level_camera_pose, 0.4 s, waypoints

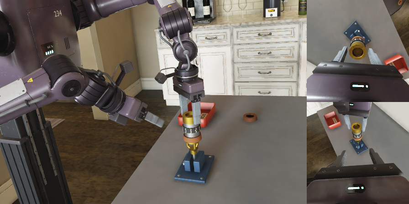R -55 335 745, 56 67 49, 66 0 -75, 72. L 65 391 852, 0 100 0, -38 0 92, 66. Base. Camera 582, -5 36 93, 99 13 0
R486584436556567549566500425072 L516598463500600500462500592066 B500500500

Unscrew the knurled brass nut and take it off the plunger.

L516598463500600500461500592038 B499500500
